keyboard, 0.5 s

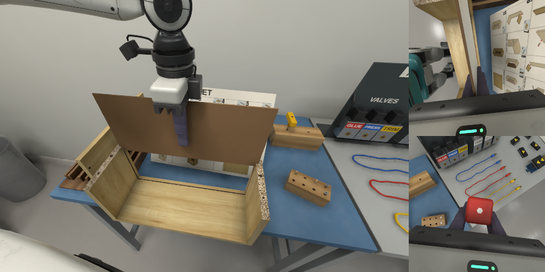R 533 227 165, 38 86 32, 65 0 -76, 42. L -50 273 285, 0 100 1, 16 -1 99, 3. Base. Camera 503, 0 68 74, 100 0 0

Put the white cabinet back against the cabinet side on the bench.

R> x10 L> f29 x3
